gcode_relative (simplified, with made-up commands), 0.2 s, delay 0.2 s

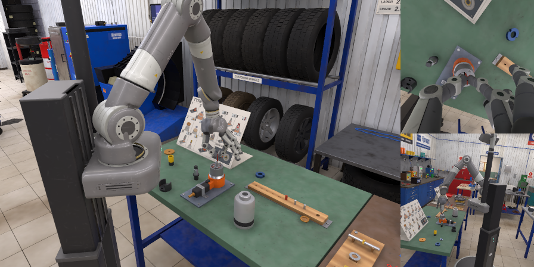R 395 331 157, 11 -5 -99, 93 -36 12, 0, tips 0 -12 176, 30 95 176, 0 9 178, -30 95 176. Base. Camera 229 -784 752, 8 91 -40, 100 -9 -2

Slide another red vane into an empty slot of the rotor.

G91 G1 X-0.2 Y-0.2 Z-4.0
